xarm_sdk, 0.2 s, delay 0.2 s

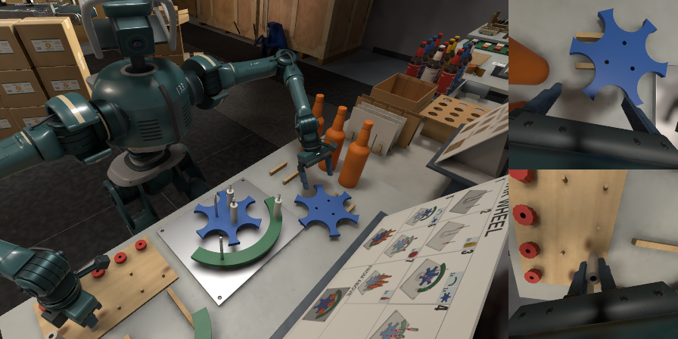R 334 -425 48, 0 0 -100, 95 30 0, 20. L 490 341 63, 41 -4 -91, -26 -96 -7, 110. Base. Camera 765 -373 724, -48 59 -65, 76 65 3
right.set_servo_cartesian([334.1, -424.7, 48.5, -179.9, -0.1, 107.4])
right.set_gripper_position(154)
left.set_servo_cartesian([490.1, 341.0, 62.9, -175.4, -24.1, -16.8])
left.set_gripper_position(850)
base.move(0.0, 0.0, 0.0)

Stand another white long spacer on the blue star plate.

right.set_servo_cartesian([333.9, -412.5, 75.8, -180.0, -0.1, 106.6])
right.set_gripper_position(2)
